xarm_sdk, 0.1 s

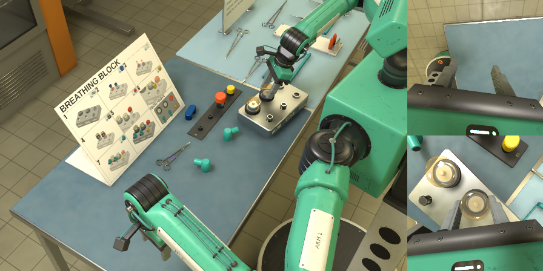R 453 -84 86, 20 26 -95, 80 -60 0, 49. L 274 624 182, -1 -1 -100, 100 -8 -1, 62. Base. Camera -156 938 1158, 44 -50 -75, -75 -66 0
right.set_servo_cartesian([452.8, -83.9, 86.0, 179.7, -19.0, 53.1])
right.set_gripper_position(376)
left.set_servo_cartesian([274.5, 624.0, 181.6, -179.5, 0.4, 85.4])
left.set_gripper_position(482)
base.move(0.0, 0.0, 0.0)

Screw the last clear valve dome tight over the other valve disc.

right.set_servo_cartesian([452.7, -84.4, 80.9, 179.7, -19.0, 49.1])
right.set_gripper_position(300)
